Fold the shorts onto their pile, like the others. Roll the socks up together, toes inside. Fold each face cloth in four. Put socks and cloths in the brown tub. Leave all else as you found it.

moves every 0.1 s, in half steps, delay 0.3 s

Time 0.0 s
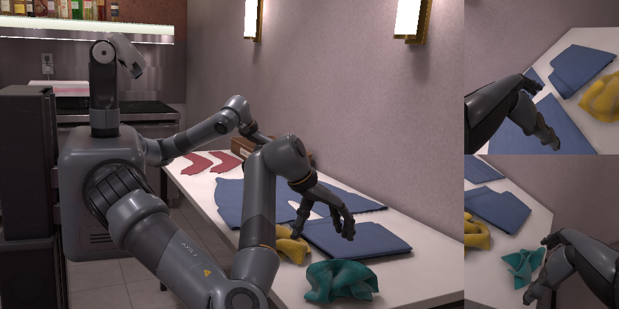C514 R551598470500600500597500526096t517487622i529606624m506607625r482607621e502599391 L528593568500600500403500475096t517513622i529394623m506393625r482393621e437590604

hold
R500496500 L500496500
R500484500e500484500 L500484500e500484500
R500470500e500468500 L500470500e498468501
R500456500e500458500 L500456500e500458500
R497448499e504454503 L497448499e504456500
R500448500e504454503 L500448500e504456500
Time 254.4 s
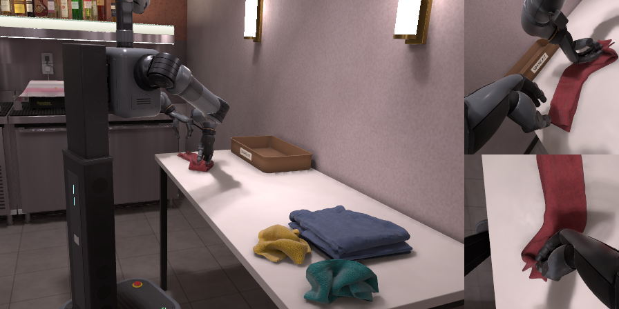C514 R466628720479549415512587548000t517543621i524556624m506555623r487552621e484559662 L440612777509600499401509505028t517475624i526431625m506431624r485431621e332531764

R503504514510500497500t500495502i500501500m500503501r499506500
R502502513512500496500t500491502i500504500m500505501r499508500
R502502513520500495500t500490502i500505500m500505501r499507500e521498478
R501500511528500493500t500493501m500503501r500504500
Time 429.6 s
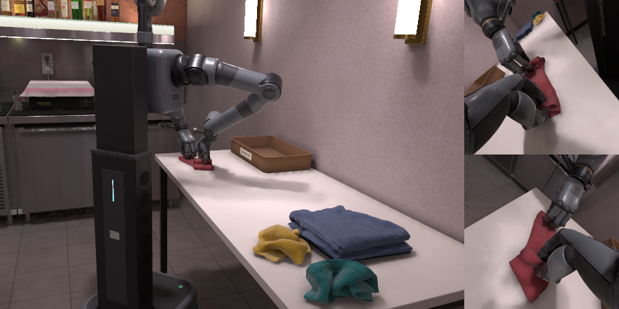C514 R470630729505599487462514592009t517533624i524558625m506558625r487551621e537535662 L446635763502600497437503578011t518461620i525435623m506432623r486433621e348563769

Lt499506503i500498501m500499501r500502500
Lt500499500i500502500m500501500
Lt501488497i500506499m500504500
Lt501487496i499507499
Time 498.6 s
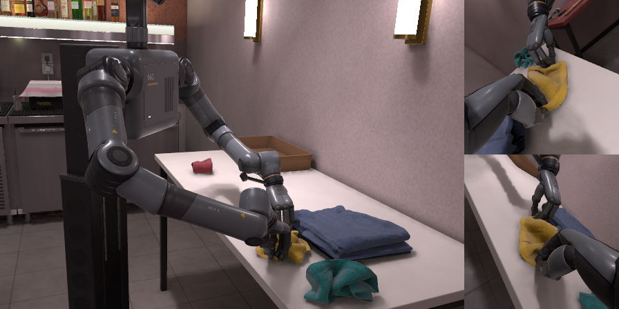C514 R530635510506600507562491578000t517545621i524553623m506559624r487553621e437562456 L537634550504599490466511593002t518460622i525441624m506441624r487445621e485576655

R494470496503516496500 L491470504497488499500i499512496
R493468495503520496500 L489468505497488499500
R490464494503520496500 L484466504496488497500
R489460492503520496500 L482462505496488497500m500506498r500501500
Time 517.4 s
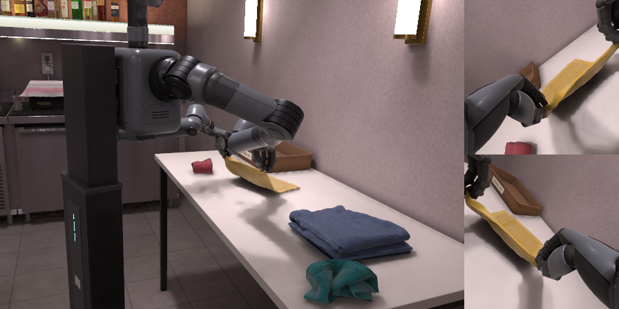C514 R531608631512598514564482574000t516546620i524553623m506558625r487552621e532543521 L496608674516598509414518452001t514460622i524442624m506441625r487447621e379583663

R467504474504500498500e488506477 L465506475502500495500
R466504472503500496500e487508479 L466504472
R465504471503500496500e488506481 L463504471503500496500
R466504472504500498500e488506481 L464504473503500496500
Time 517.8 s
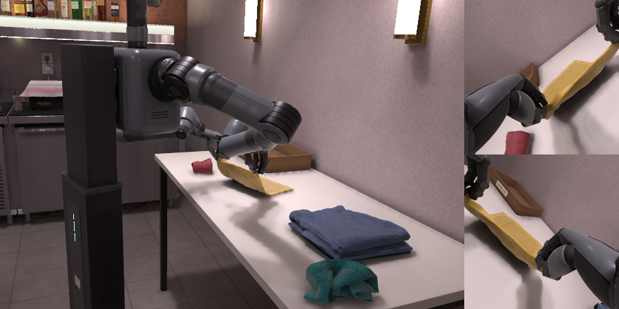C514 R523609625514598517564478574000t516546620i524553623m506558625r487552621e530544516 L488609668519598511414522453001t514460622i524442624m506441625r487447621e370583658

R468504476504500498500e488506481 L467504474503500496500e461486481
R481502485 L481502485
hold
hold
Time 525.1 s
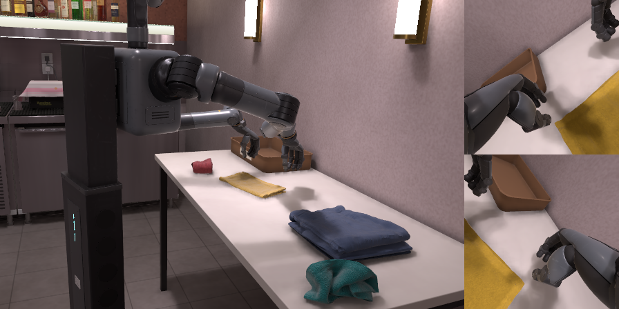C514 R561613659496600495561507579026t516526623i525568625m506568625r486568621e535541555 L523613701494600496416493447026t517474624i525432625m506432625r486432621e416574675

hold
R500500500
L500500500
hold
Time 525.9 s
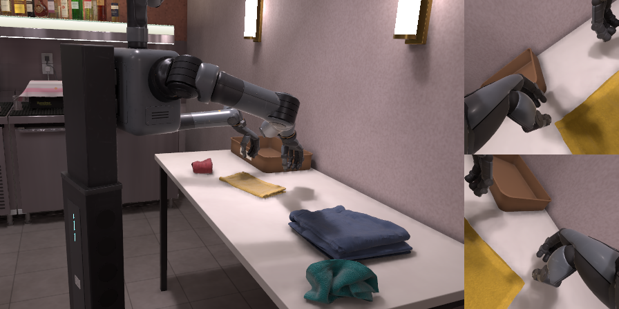C514 R560613659496600495561507579026t516526623i525568625m506568625r486568621e536541555 L522613701494600496415493447026t517474624i525432625m506432625r486432621e416574675

R486504480506466499500i500501500m500501500r500501500 L454480516
R487506482506466499500 L454480516501502497500
R488508481506468499500t500499500i500502500m500501500r500501500 L454480516501504497500
R487506482506468499500 L454480516501504497500
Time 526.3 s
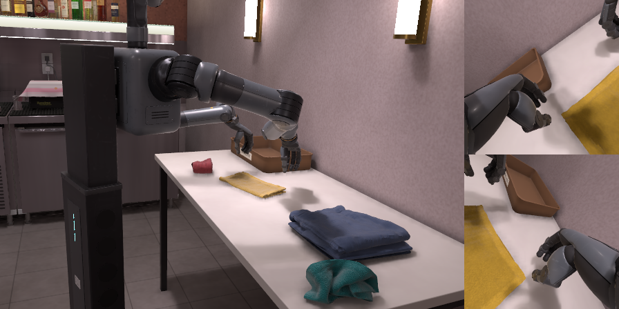C514 R558614655498600498542503591029t516524623i526569625m506569625r485570621e537539549 L514609704496600498415496448026t517474624i525432625m506432625r486432621e408574676

R487506482506466499500t500498500m500502500r500502500 L453480517502502499500
R485508483506466499500 L452482515502502499500
R485510483506468499500i500501500 L449482514501502497500
R487510484506468499500 L449482514501502497500
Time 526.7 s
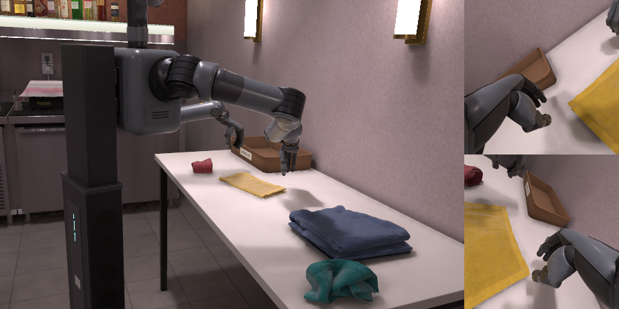C514 R555615652499600502518498598031t516524623i526571625m506570625r485570621e538536544 L504605707498600499413498450026t517474624i525432625m506432625r486432621e398574678

R487508484506468499500e504484503 L447480515502502499500
R485512483505468502500 L443480515
R483514484505466502500 L437480516500502500500
R480516483508466503500 L432480516e437480500
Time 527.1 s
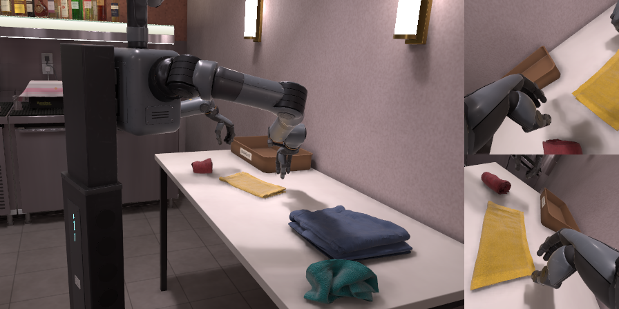C514 R552617648499600507493493600033t516522623i526572625m506572625r485572621e538533542 L493601711500600500413500451026t517474624i525432625m506432625r486432621e388574678

R480516483508466503500 L432482516500502500500
R481518485506466504500 L433482514
R485520488506466504500 L437482512498504501500
R487520488508468503500 L441484512
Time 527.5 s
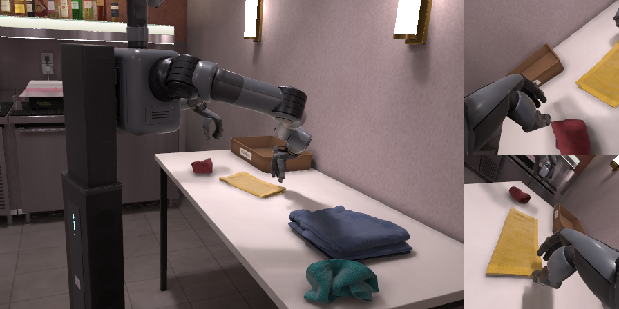C514 R549620645496599511472488595033t516522623i526572625m506572625r485572621e538536541 L481597714500600501412501452026t517474624i525432625m506432625r486432621e375570678

R489520492508470503500 L452488511
R493520495506472504500 L463490507
R498522496504480503500e494518528 L470490504501502502500
R502522499 L477492503
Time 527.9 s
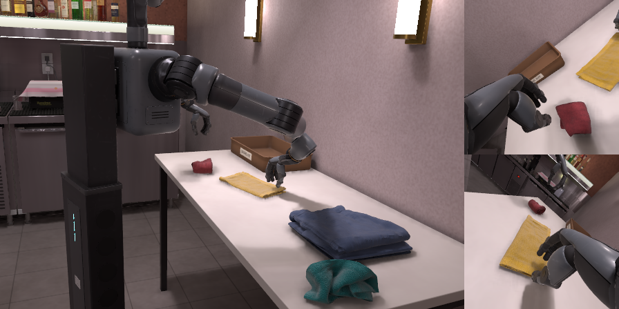C514 R545625642490598516448481583033t516522623i526572625m506572625r485572621e535544541 L466593717500600500411501454026t517474624i525432625m506432625r486432621e363566676

R502522499500498500500 L483496502
R500522500 L489496501
R500518500 L494496501
hold
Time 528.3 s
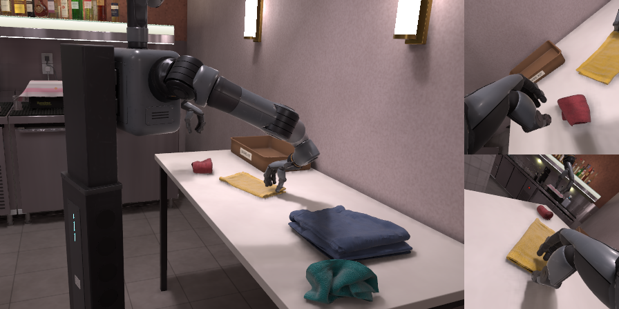C514 R544629642486598517439479576033t516522623i526572625m506572625r485572621e534549546 L460591718500600501411500455026t517474624i525432625m506432625r486432621e358564674

hold
hold
hold
hold
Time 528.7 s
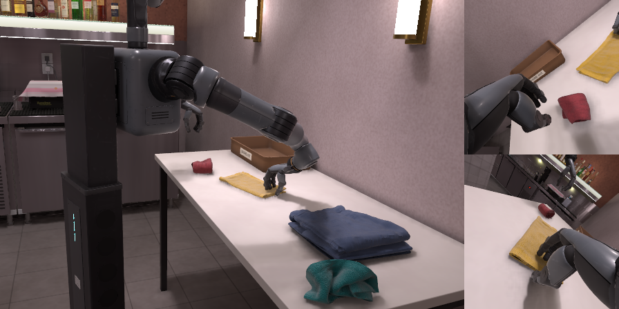C514 R544632642486598517439479576033t516522623i526572625m506572625r485572621e533551548 L459591718500600501411500455026t517474624i525432625m506432625r486432621e356564673

R501500502
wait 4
R500502500
R500506500
R500506500
R500506500
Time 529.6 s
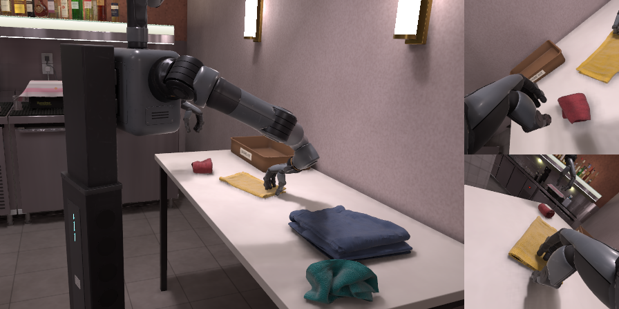C514 R544632642486598517439479576033t516522623i526572625m506572625r485572621e533551548 L459591718500600501411500455026t517474624i525432625m506432625r486432621e357564673

R498506501
R498506501
R498508501
hold
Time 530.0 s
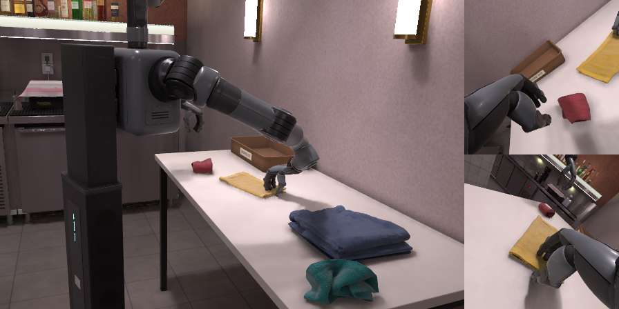C514 R545634642486598517439479576033t516522623i526572625m506572625r485572621e532551549 L459591718500600501411500455026t517474624i525432625m506432625r486432621e357564673

Rt501499501
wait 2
R497506499500500500500
R497506499497500499500
R497506499496500497500t500499500
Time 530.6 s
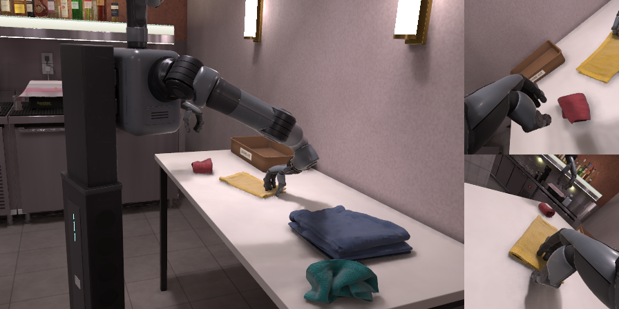C514 R545633642487598516439479576033t517522624i526572625m506572625r485572621e532551549 L459591718500600501411500455026t517474624i525432625m506432625r486432621e357564673

R497506499496500497500t500498500 L500500500
R497506499496500497500
hold
hold
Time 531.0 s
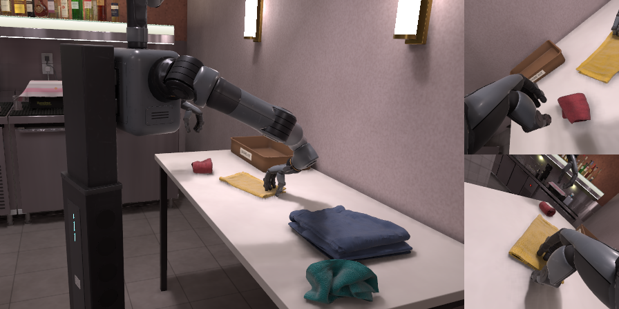C514 R544634642488598515438481576033t517522624i526572625m506572625r485572621e532551549 L459591718500600501411500455026t517474624i525432625m506432625r486432621e357564673

hold
hold
Rt501498500
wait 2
Rt501502500i500498500m500499500r500495500
R500506500t501507499i500495499m500497499r501493500
Rt501513497i499492498m500496498
Rt502520495i499489497m500494498
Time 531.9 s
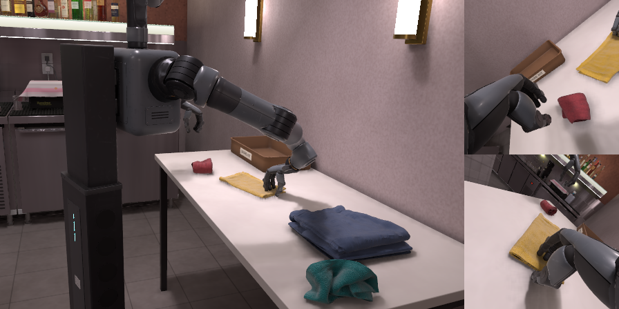C514 R544634642490599513438483577034t516522623i526572625m506572625r485572621e533550549 L459591718500600501411500455026t517474624i525432625m506432625r486432621e356564673

Rt502519494i499489497m500494498r500498500
R500502500t501513496m500495499r500498500
R499504498t500504499i500496499m500497500r500497500
Rt500498502i500498500
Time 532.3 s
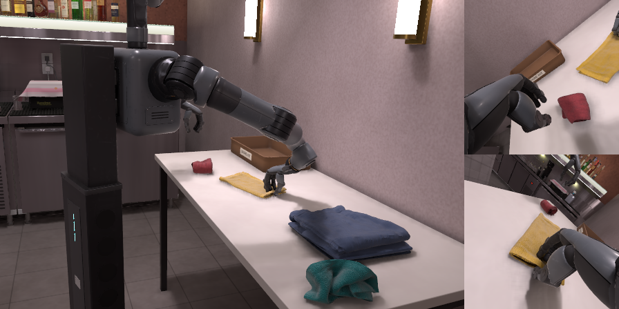C514 R544634642490599513438483577022t517530622i525566624m506569624r486565621e533551549 L459591718500600501411500455026t517474624i525432625m506432625r486432621e356564673

R502504499t500495503i500499501m500499501r500497500
R502506499t500494503i500500501
Rr500497500
Rt499497501m500499501r500497500
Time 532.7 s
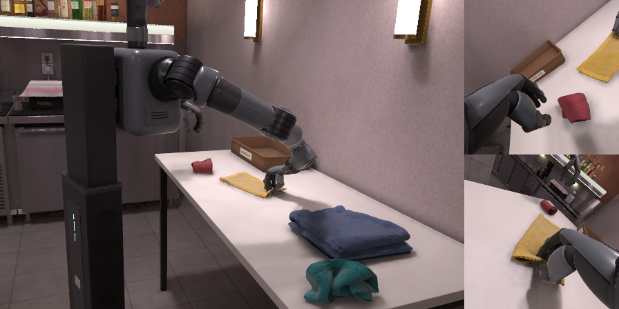C514 R544635642490599513438483577007t518540620i525562623m506565623r486563621e532551549 L459591718500600501411500455026t517474624i525432625m506432625r486432621e356564673

Rr500499500
Rt499495501i500502501m500501501r500502500
Ri500503501m500501500r500504500
Rr500505500
R500508500t500499500i500501500r500499500
Rt500506499i500497499m500498500r500496500
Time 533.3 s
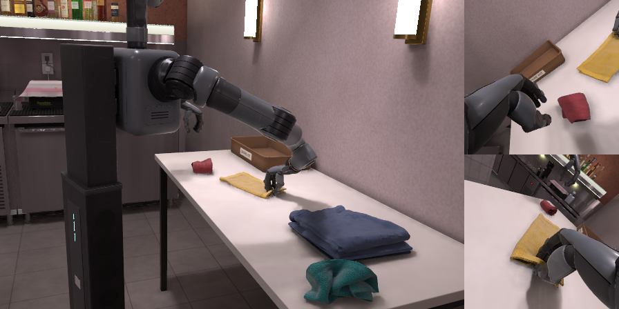C514 R544634642490599513438483577012t517534622i525561624m506564624r486560621e532551549 L459591718500600501411500455026t517474624i525432625m506432625r486432621e356564673

R499506498t501513496i499493498m500495499
Rt502519494i499490497m500494499
Rt502516494i499490497m500494498
R501506497r500499500
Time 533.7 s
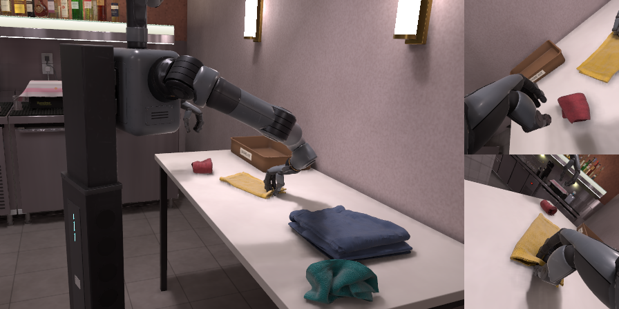C514 R544635642490599513438483577013t517534622i525562624m506564624r486561621e532551550 L459591718500600501411500455026t517474624i525432625m506432625r486432621e356564673

Rt502512495i499490497m500495498r500498500
Rt502513495
hold
R502508499i499489497m500495499r500499500
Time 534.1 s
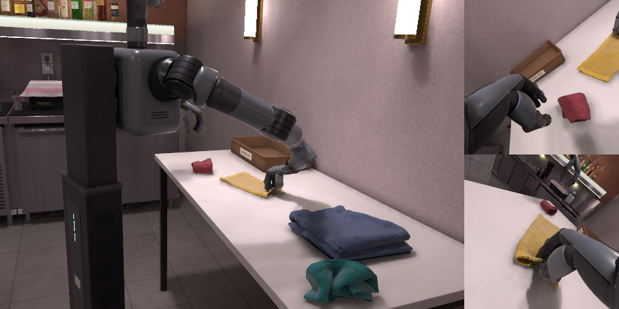C514 R544635643490599514438483577002t518542620i525560623m506561623r486559621e532551549 L459591718500600501411500455026t517474624i525432625m506432625r486432621e356564673

Rr500499500
R501506497t502514495r500498500
Rt502515494i499488496m500495498
Rm500494498r500498500
hold
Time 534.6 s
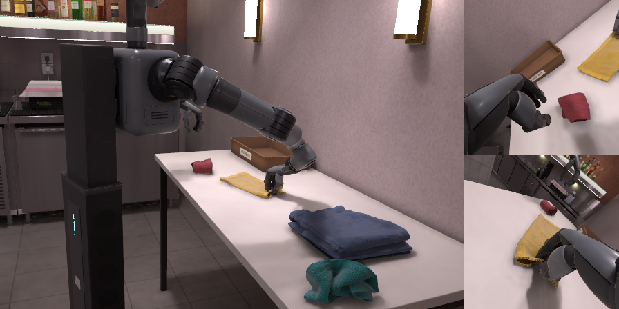C514 R544634643489598514438483577001t518542621i525559624m506560623r487557621e532551550 L458591718500600501411500455026t517474624i525432625m506432625r486432621e356564673

hold
R502498499r500499500
R502492499
R500488500
R498480501t502516493i499487495r500499500
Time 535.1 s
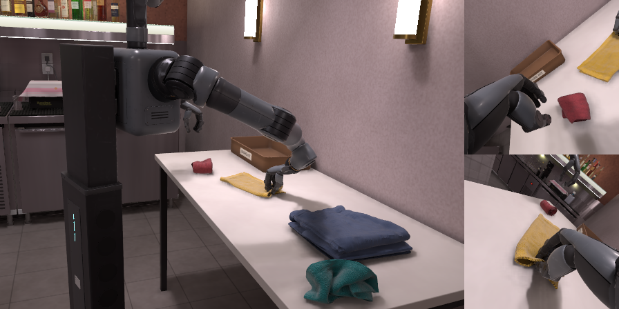C514 R544634643489599514438483577001t518542621i525559624m506559624r487555621e532551549 L458591718500600501411500455026t517474624i525432625m506432625r486432621e356564673

R496474504
R494470505501498502500
R493468508
R494466510
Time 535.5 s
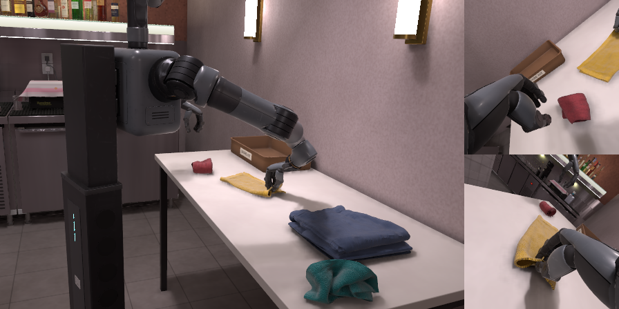C514 R544631643490599513438483577000t518542621i525559624m506558623r487554621e533549548 L459591718500600501411500455026t517474624i525432625m506432625r486432621e356564673

R490464512
R488464515497500499500
R485466519496500496500e510472506
R483468520495500494500m500495498e510470511
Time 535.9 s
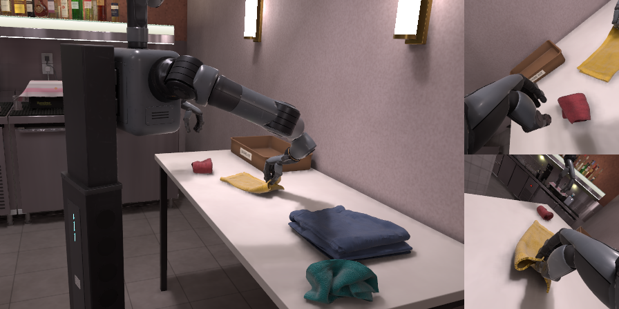C514 R542624645489598513438483576000t518542621i525559624m506558623r487554621e534547547 L459591718500600501411500455026t517474624i525432625m506432625r486432621e356564673

R481466525494500496500e507472514
R479470526494500496500
R486482516
hold
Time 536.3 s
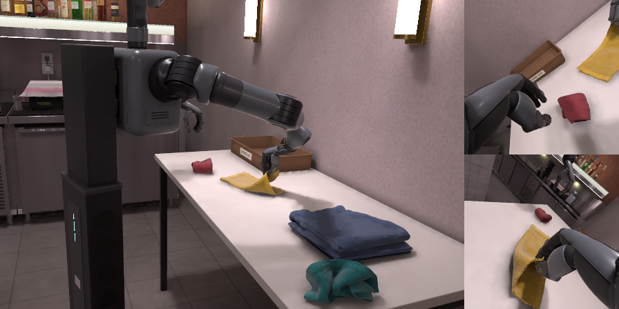C514 R539617649492599510437487577000t518542621i525559624m506558623r487554621e536541548 L459591718500600501411500455026t517474624i525432625m506432625r486432621e356564673

hold
hold
hold
hold
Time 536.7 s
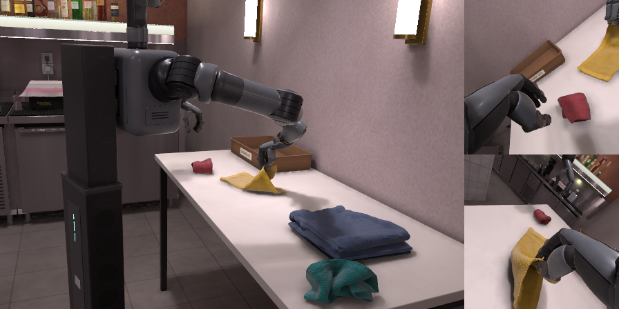C514 R537613652493599508437490577000t518542621i525559624m506558623r487554621e537538550 L459591718500600501411500455026t517474624i525432625m506432625r486432621e356564673

R510514488503500501500
R521530474504500503500
R523538470504502504500
R521538474506502504500
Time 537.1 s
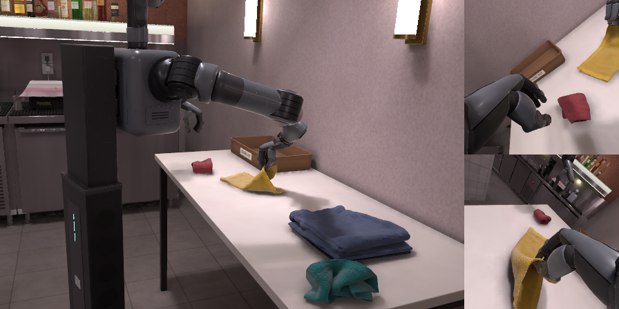C514 R537613651493599508437489577000t518542621i525559624m506558623r487554621e537538550 L459591718500600501411500455026t517474624i525432625m506432625r486432621e356564673

R516538478
R513538482
R512538487
R510536488497500499500
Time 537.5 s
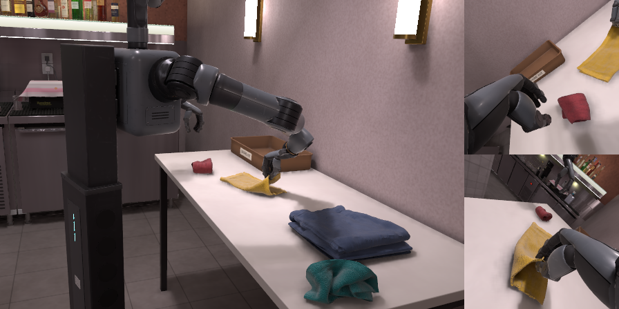C514 R542622645491599512438485577000t518542621i525559624m506558623r487554621e536543547 L459591718500600501411500455026t517474624i525432625m506432625r486432621e356564673

R507528492
R504518494499500498500t501513495i499489496m500496499
R501508497499500498500t501510496i499491497m500497499e500498504
Rt501508497i499492497e503492505
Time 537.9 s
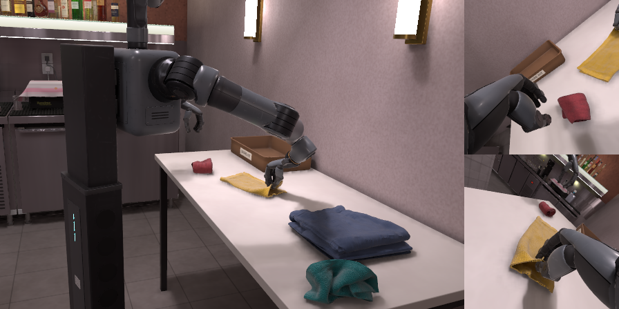C514 R544630643491599511438486577000t518542621i525559624m506558623r487554621e534548547 L459591718500600501411500455026t517474624i525432625m506432625r486432621e356564673

R500500500499500498500t500504498i500494498m500499499r500502500
Rt500496501i500499499m500502500r500505500
R500500500t499489502i500504500m500506501r499508500
Rm500504501
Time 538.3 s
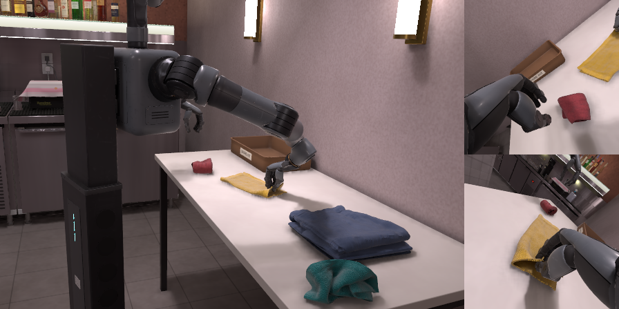C514 R544631642492599511438486577000t517542621i525559624m506558624r487554621e534548548 L459591718500600501411500455026t517474624i525432625m506432625r486432621e356564673

R500500500t500486502i501509501m500508501r499509500
R500502500497500499500t500495501i500503501m500502500r500504500
Rt500493500i501506500m500507500r499508500
Rt500500499i500501500m500501500r500502500
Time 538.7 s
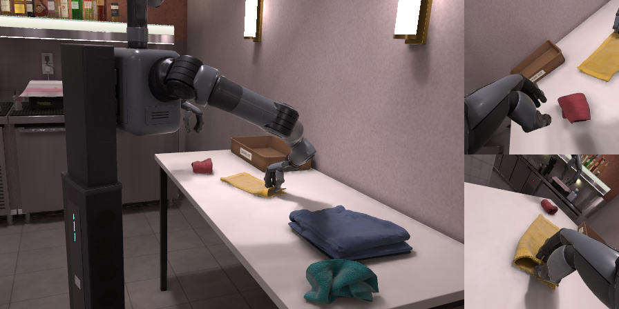C514 R544632642492599510438487577014t517532623i525562624m506562625r486561621e534548548 L459591718500600501411500455026t517474624i525432625m506432625r486432621e356564673

Rt500494500i501506500m500507500r499507500
Rt500499500i500501500m500501500r500501500
Rt500493500i501506500m500507500r499506500
R498500501499500498500t500499500i500501500m500501500r500501500
